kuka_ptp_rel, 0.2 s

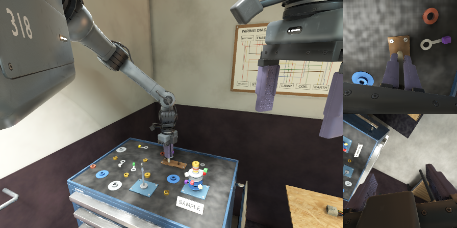R joints 147 6 -138 122 -30 31 -162, 387 -65 455, 0 0 -100, 0 -100 0, 94. L joints 44 65 -87 74 -47 -7 37, 367 520 52, 0 0 -100, 85 53 0, 11. Torso joints 769. Base. Camera 149 -244 542, 28 90 -33, 95 -31 -3

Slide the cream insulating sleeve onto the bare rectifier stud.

L: PTP_REL {A1 1.16, A2 2.61, A3 0.98, A4 3.99, A5 -2.29, A6 -0.82, A7 1.16}
L: GRIP(0.0)
